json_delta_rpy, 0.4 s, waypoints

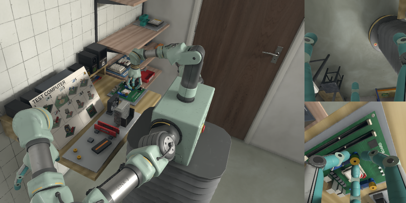R 474 -536 51, -1 0 -100, -50 86 0, 25, tips 0 -21 146, 18 11 146, -18 11 146. L 329 427 307, -1 0 -100, 30 -95 0, 142, tips 0 82 147, 71 -41 147, -71 -41 147. Base. Camera -89 765 1011, 24 -76 -60, -92 -38 12

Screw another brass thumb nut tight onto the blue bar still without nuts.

{"right": {"position": {"x": 0.5, "y": -0.1, "z": -0.3}, "rotation": {"roll": 0.1, "pitch": -0.2, "yaw": 59.6}, "grip": 0.19, "thumb": {"thumb_x": 0.0, "thumb_y": 0.4, "thumb_z": 0.0}, "index": {"index_x": 1.0, "index_y": 0.0, "index_z": 0.0}, "middle": {"middle_x": 0.3, "middle_y": 0.1, "middle_z": 0.0}}, "left": {"position": {"x": 0.0, "y": 0.4, "z": -0.1}, "rotation": {"roll": -0.1, "pitch": 0.0, "yaw": 0.0}}, "base": {"forward": -0.6, "left": -0.4, "turn_left": 0.0}}
